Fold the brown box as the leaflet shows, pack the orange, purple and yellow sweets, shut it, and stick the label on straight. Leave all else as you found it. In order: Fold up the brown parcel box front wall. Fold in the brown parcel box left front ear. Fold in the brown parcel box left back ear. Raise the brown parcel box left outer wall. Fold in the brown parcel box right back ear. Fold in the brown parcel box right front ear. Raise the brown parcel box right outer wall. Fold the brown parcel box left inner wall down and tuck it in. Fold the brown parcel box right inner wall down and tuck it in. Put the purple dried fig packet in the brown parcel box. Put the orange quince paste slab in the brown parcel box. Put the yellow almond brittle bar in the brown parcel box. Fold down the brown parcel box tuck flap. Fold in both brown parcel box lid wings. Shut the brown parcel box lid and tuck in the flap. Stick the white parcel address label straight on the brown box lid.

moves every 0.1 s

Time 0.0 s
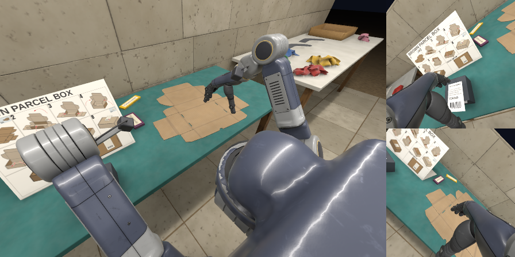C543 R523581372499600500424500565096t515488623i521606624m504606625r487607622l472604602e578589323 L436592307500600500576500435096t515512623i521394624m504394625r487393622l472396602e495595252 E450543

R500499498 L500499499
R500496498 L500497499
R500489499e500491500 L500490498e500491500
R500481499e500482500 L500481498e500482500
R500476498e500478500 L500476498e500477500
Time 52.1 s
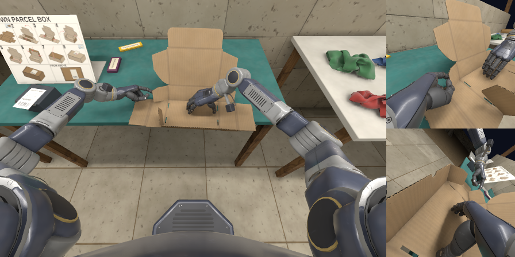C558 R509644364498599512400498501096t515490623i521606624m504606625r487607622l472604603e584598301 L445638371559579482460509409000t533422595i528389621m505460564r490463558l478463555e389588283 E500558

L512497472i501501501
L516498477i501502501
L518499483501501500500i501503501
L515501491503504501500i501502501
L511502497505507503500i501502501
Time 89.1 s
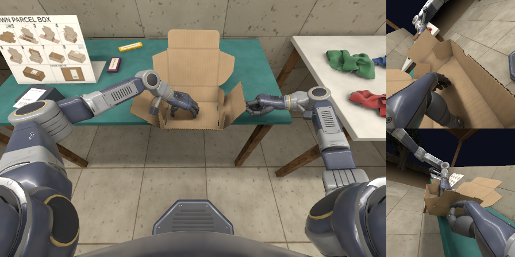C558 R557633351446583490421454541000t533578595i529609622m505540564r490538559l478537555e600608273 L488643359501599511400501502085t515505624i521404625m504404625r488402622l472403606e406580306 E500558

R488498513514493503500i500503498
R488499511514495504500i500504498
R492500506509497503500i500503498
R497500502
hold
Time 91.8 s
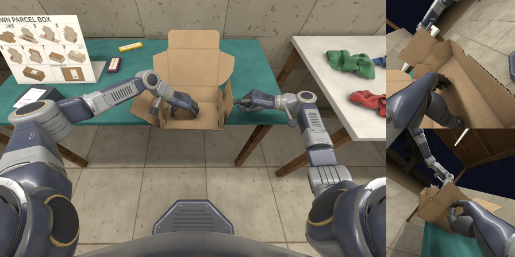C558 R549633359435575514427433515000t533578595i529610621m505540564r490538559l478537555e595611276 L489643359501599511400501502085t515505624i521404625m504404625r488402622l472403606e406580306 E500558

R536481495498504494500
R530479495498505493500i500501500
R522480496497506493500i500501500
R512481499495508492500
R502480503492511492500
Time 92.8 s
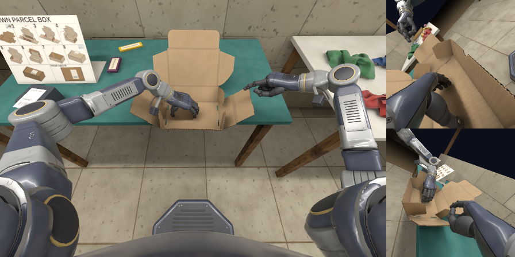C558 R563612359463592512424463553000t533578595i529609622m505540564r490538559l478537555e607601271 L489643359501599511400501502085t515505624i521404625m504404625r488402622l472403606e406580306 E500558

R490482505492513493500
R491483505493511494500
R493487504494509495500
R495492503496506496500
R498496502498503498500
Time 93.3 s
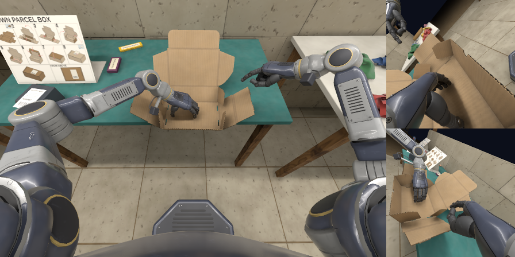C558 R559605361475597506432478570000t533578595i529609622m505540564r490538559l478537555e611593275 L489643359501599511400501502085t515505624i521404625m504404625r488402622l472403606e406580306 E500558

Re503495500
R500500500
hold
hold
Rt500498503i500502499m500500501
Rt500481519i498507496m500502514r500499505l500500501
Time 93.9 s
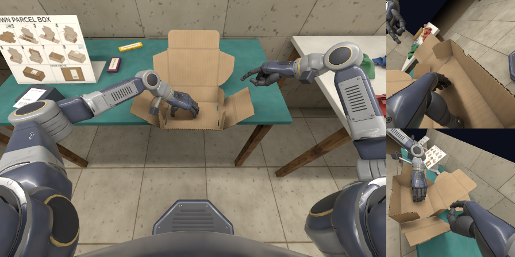C558 R559604361476597505433479571000t533577596i529610621m505540565r490538559l478537555e612592275 L489643359501599511400501502085t515505624i521404625m504404625r488402622l472403606e406580306 E500558

Rt495441532i495513491m500521540r499505531l500498514
Rt486403517i493516488m499560549r496540554l497516543
Rt484408498i494513490m499580532r495581545l493559546
Rt487439484i497509493m499567508r497582519l489586517
Rt495471484i499504497r501553495l494571491
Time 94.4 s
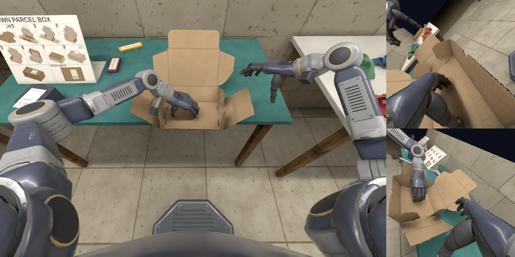C558 R559604361476597505433479571096t517471613i521629608m504619613r486615613l470604601e612592275 L489643359501599511400501502085t515505624i521404625m504404625r488402622l472403606e406580306 E500558

Rt499489491m500517493r502519492l499533482
Rt499495496m500508496r501511493l501509491
Rl500504495
R495501502499503500500l499506493
R489503505497507499500t500500499l499504496
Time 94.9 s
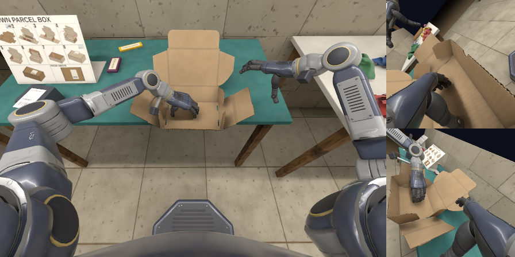C558 R559604362476597505434479572096t515463607i521630607m504630608r487630604l470622587e612592276 L489643359501599511400501502085t515505624i521404625m504404625r488402622l472403606e406580306 E500558

R482505508494510498500t499500499l499503496
R477505510492513498500t500500499
R475506511492515498500
R475505511492516498500
R475506511492516498500
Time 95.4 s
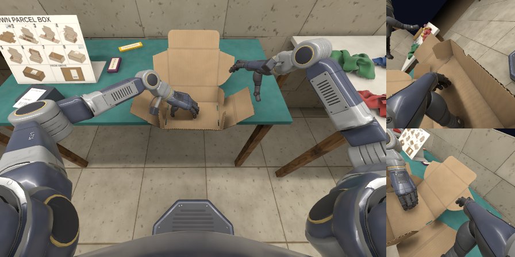C558 R546607367480598496456495590096t516464606i521630607m504630608r487630604l469625583e609588285 L489643359501599511400501502085t515505624i521404625m504404625r488402622l472403606e406580306 E500558

R475506511492516498500e490487523
R475506511492515499500e488486524
R475505512493515499500
R477507509493516498500
R479510505494516498500
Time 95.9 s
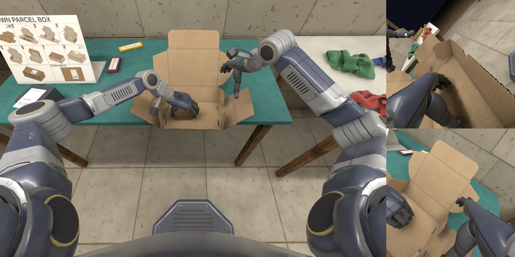C558 R533611372480597487484510598096t516464606i521630607m504630608r487630604l469625583e601581298 L489643359501599511400501502085t515505624i521404625m504404625r488402622l472403606e406580306 E500558

R481515498497517499500
R485519491500517500500
R488522487501515500500
R491522486501513500500e497512496
R493519486500508501500
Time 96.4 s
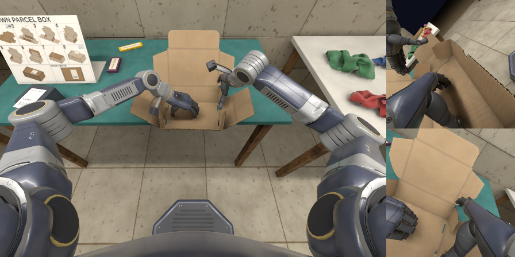C558 R526622367478597493511510599096t516464606i521630607m504630608r487630604l469625583e597586299 L489643359501599511400501502085t515504624i521404625m504404625r488402622l472403606e407580306 E500558

R497516487498503501500
R499511487
R499507486500500500500
R498505484501500499500
R498505482502500499500
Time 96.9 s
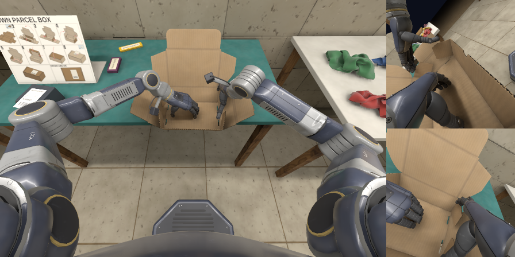C558 R525626360477597494513510599096t516464606i521630607m505633606r487630604l469625583e598591295 L489643359501599511400501502085t514504624i521404625m504404625r488402622l472403606e407580306 E500558

R498506482e505505492
R497507482500500500500m499497502
R497508484500500500500m499496503
R497509485501500499500
R497511489504502498500m499495503
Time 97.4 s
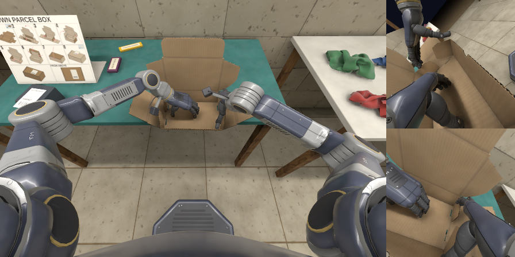C558 R524629351479598499514504599096t516464606i521630607m504633607r487630604l469625583e600594291 L489643359501599511400501502085t514504624i521404625m504404625r488402622l472403606e407580306 E500558

R496512494506505498500
R493509499506510499500m499494503
R490507503503514499500
R488505505500517500500m499495503e475505519
R488503506498518500500m499495503
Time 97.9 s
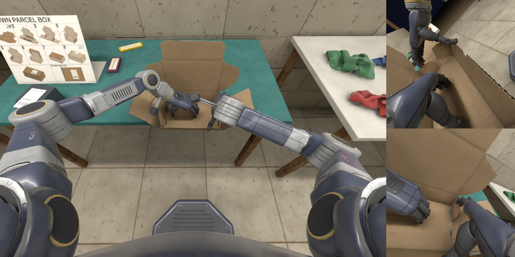C558 R519631352482598512536495593096t513463605i521630607m504631608r487630604l469625583e593599294 L489643359501599511400501502085t514504624i521404625m504404625r488402622l472403606e407580306 E500558

R488503508498518501500
R488504508498518501500m499495503
R490506507498516501500
R492507506498513501500t503501501
R495507504498509501500
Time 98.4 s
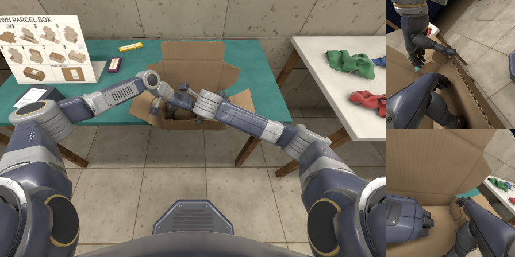C558 R515631355485598516560497580096t513463606i521630607m505631608r487630604l469625583e579601302 L489643359501599511400501502085t514504624i521404625m504404625r488402622l472403606e407580306 E500558

hold
Rt504501501
Rm498495504
Rm497495504
Rt504501501 L498510500496501501500
Rt504501501m497494504 L498509501491501501500
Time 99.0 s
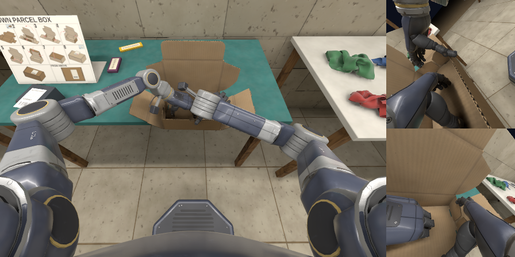C558 R515631355485598516561496579096t514463606i521630607m505631608r487630604l469625583e578601303 L489643359501600507400501502085t514504624i520403625m504404625r488402622l472403606e407581307 E500558

Rt504501501 L498508502486500502500
Rt504501501 L498506503483500501500
Rt504501501m497494504 L498504503481501501500
Rt504501501 L499503502480501502500t501499500
L500502502481500502500
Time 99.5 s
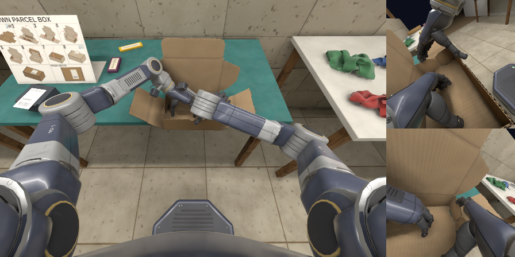C558 R515631355486598516561496579096t515463606i521630607m504631608r487630604l469625583e578601302 L488643360501598479400502502084t514503625i521404625m504402624r488402622l472403606e420581313 E500558

Rt504501501 L500502500485500502500t501501500i500499500m500501501
L500502498t500501500
L499501496502501502500e495495501
L500500495509501502500r500501501
Rt502501501m497493504 L500498495512501502500r500502501
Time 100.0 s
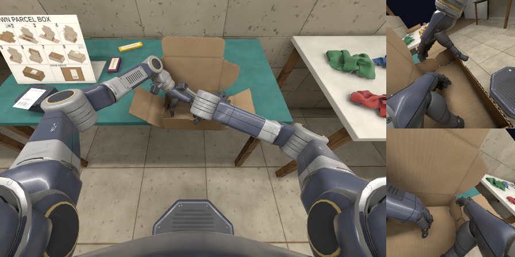C558 R515631355486598517561495579096t517463606i521630607m504631608r487630604l469625583e578601302 L488642359500597476400501502085t515503625i521403625m504403625r488402622l472403606e422579314 E500558

L500496496515500501500
L500494497518500500500
Rt501501501 L500492496518500499500r500500499
Rt500501501 L500491496516500499500e479494490
Rm498493505 L500489497511500500500
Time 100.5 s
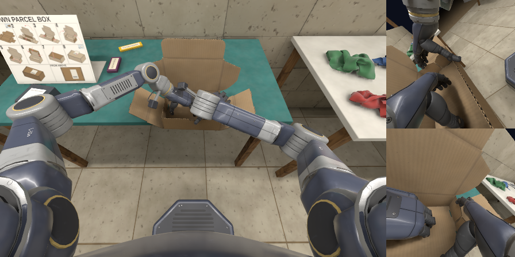C558 R515631355486598517562496579096t516464606i521630607m504631608r487630604l469625583e578601302 L488638358500600506400500502085t515503625i521403625m504403625r488403621l472403606e408577307 E500558

L500487498506500500500r500499500
L498479500502499499500
Rt500501501m498492505 L495468501499497498500
Rt500501500 L491460501497494497500e489481497
Rt499501500 L488456501495492496500e487479495
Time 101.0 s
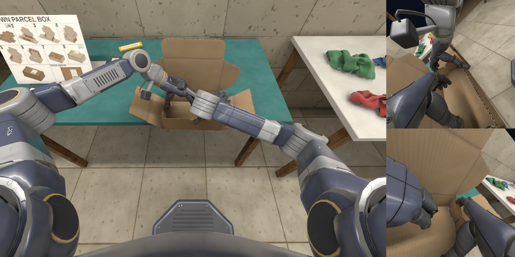C558 R515631355486598517562495579096t516463606i521630607m504631608r487630604l469625583e577601302 L485622359503600507400503496085t515503625i521403625m504403625r488402621l472403606e402570305 E500558

L485458501495492495500e487484493
L483463501496493495500e486488490
Rt500502501 L478471499497493496500
L472478496498493496500
L465485495499493496500
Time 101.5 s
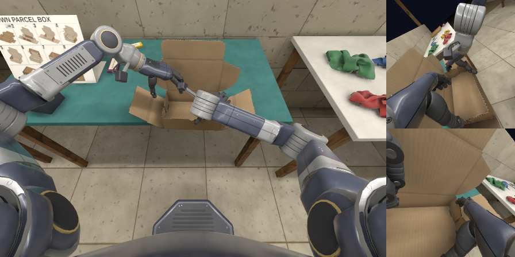C558 R515631355486598517562495578096t515463605i521630607m504630608r487630604l469625583e577601302 L473606358511599503402512482085t515503625i521403625m504403625r488402621l472403606e393565298 E500558

Rt500502502m498493504 L460491494500494497500e476503471
L459494493501494497500e477503469
L459494493501494497500e479504468
L458495493500494496500e483506470
L459495493500494496500
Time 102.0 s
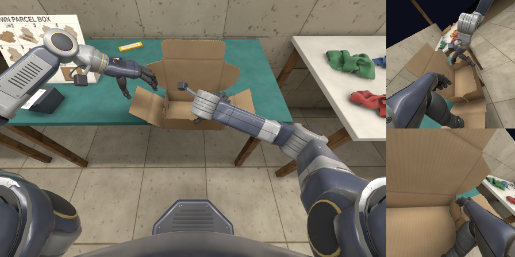C558 R515631355486598517562496578096t515464606i521630607m504630608r487630604l469625583e578601302 L452602355517598506406518472085t515503625i521403625m504403625r488402621l472403606e381567281 E500558

L459500494501494496500
Rm499493504 L460505494502495496500e491512473
L461510495502495495500
L461515496502495494500
L462519497502495494500
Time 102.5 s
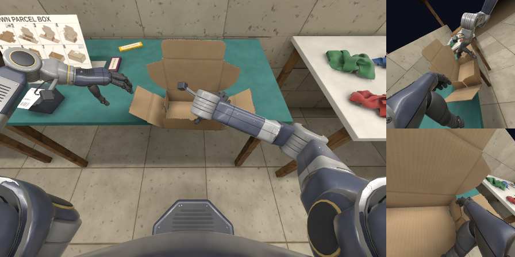C558 R515631355486598517562496578096t515464606i521630607m504631608r487630604l469625583e578601302 L430606352526596511412528463085t515503625i521403625m504403625r488402621l472403606e377576266 E500558

L462520497502496494500e501518483
L467518497502497495500e502514487
L474514498502497496500e502511491
L485508499501498498500
L494503499
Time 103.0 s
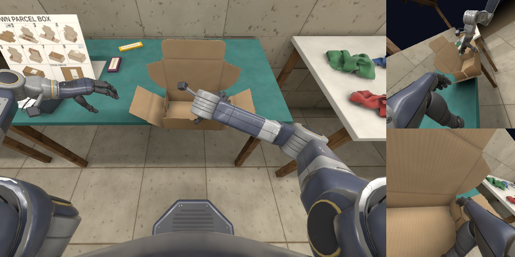C558 R515631355486598517562496578096t515464606i521630607m504631608r487630604l469625583e578601302 L414614351534593517417538459085t515503625i521403625m504403625r488402621l472403606e378583259 E500558

R500506500 L500500500500500500500
hold
Rt501501502m499492505 L502500500t500502500i500498500m500498500r500498500l500498499
L503509503500501500500t500504500i500497500m500496500r500497500l500496498
L505521506500502501500t500503500r500497500
Rt501501501 L506527509500503501500
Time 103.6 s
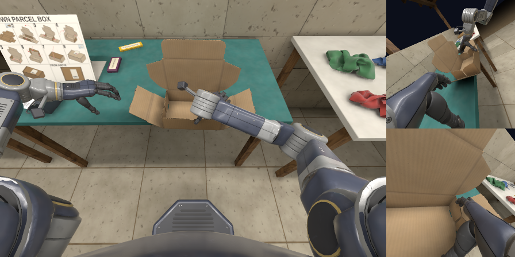C558 R515631355486598517562496578096t515464607i521630607m504631608r487630604l469625583e578601302 L415618352534593516416537460092t515507625i522400625m504400625r488400621l472400605e379586261 E500558

L506529509500504501500e507507515
Rt501501500m500492505 L506529509500504501500e507506515
L506528509500503500500e509508516
L511519507500505498500
L518506505501507496500l500501500
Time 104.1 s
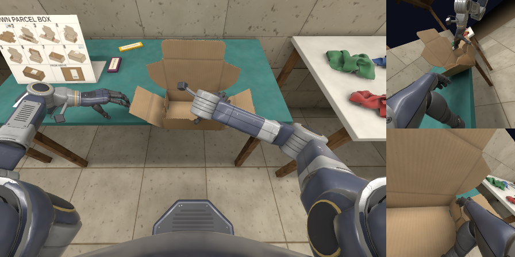C558 R515631355486598517562496578096t515463606i521630607m504630608r487630604l469625583e578601302 L418633357535593514414537465092t515507625i522400625m504400625r487399621l472399604e384590270 E500558

L522499504502508495500
L522497504502509495500t500501500i499499500m500499500r500499500l500499500
L522495504503509492500
L521493503503507488500t500502500i500498500m500498500r500498500l500496498
L520492502502507487500i500499500l500498499
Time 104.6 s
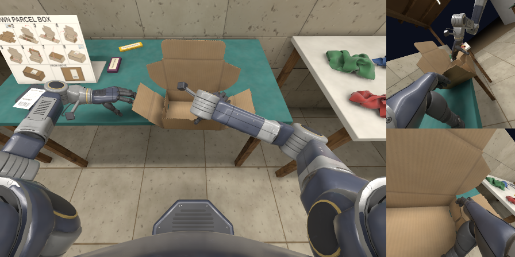C558 R515631355486598517562495578096t515463606i521630607m504630608r487630604l469625583e577601302 L429632359548587511415550481094t515508624i521399625m504399625r487399621l472400605e389594278 E500558

L520491502502507487500t500502500i500499500m500498500r500498500l500498499e511504515
L521491502502507486500e513504516
L521492502502507486500e515504516
L524493502502507487500m500498500
Rm499492504 L529494501501508487500m500499500
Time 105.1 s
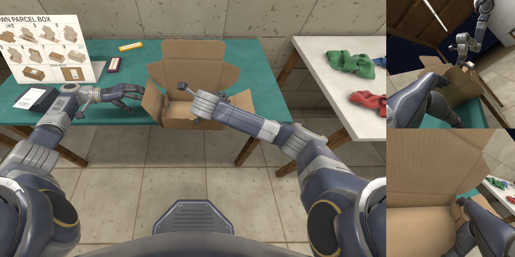C558 R515631355486598517562495578096t515463606i521630607m504630608r487630604l469625583e577601302 L443626360572569506431572495096t515510623i521398625m504397625r487396622l472398603e397596286 E500558

L531494501500508487500
L531495501500508487500
L522496501500505491500i501498499
L511499500500502496500i500499500
Rt500502501 Lm500499500
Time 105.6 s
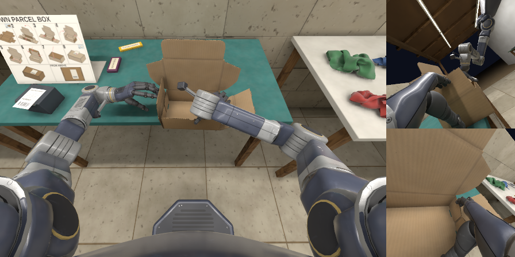C558 R515631355486598517562496578096t516463606i521630607m504630608r487630604l469625583e577601302 L455623360584555497445584502096t515510623i521399626m504398625r487396622l472398603e406598294 E500558

hold
L501499499500500501500t500501500i500498499m500498500r500499500
L501499500500501502500i500499500m500497500
L501499502500501503500
Rm499492505 L505499502500501504500
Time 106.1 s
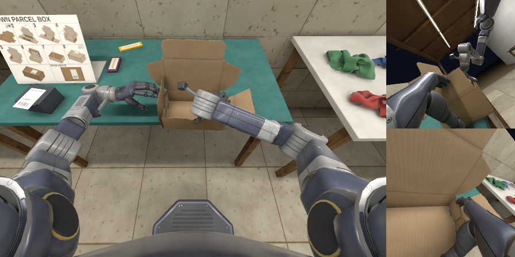C558 R515631355486598517562496578096t516464606i521630607m504631608r487630604l469625583e578601302 L455623361583556497444583502096t515510624i521396625m504397625r487396622l472398603e406598295 E500558

Rt499502502 L511499501500500504500t500499500
L515499500500500504500
Rt499501501 L515499499500500504500t500497501i500503501m500500499r500502500l500501501
L515499499501500505500m500502500r500503500
L514500498501500507500t500496501r500502500
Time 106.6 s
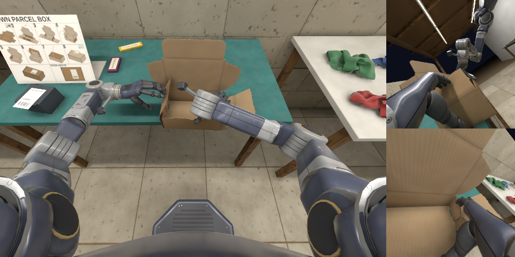C558 R515631355486598517562496578096t515464606i521630607m504631608r487630604l469625583e578601302 L461623361578562497438578503095t515508624i521398626m504399625r487397622l472399604e405598293 E500558

L513501498501500508500t500495501m500501500r500504500l500502501
L512501499500500509500t500488502i500504501m500502500r500505500l500504502
L512501499500500509500t500480502i500509502m500506500
L511501499501500508500t501472501i500514503m500508501r500503500
Rm498492506 L511503499501500509500t501479500i500512502m500507501r500503500l500502501e495493501
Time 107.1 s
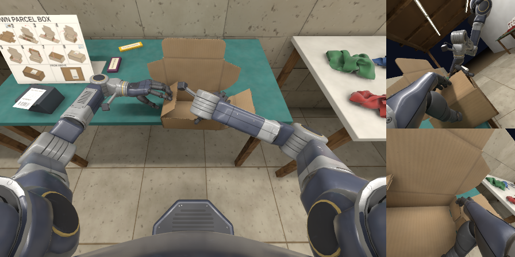C558 R515631355486598517562496578096t515464606i521630607m505631608r487630604l469625583e578601302 L467624360568573497427568504068t515488627i521405627m504404625r487403621l472403606e403597292 E500558

Rt501501501 L510506499500500510500t501483498i500512501m500507501r500503500l500502501
Rm497491506 L509507500500500510500t499516498i500502498m500507500r500510500l500506502
L509508500501500510500t499515498i501504497m500509500r500511500l501507503
L510509499501500510500t499521497i500498496m500502499r500505500l501504502
Rm498490505 L509508499500500510500t500507499i500495498m500502500r500501500l500503501
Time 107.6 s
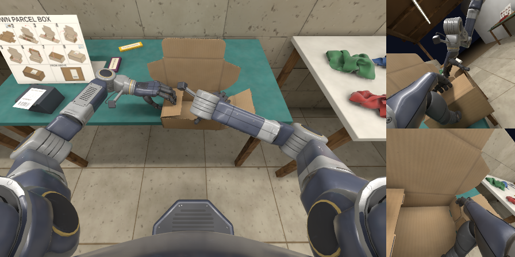C558 R515631355486598517562495578096t515464606i521630607m504631608r487630604l469625583e577601302 L471627360554584498416554504063t515492625i521413625m504414625r488414621l472409609e402594293 E500558

L507507500500500510500t500501500i500501500r500499500
L504507500500500510500t500494501i500506501m500502501r500503500l500503500
L502507499501500510500t500491500i500509501m500503500r500506500l500504499
Rm497490504 L502507499501500510500
L502507500500500510500e499489506
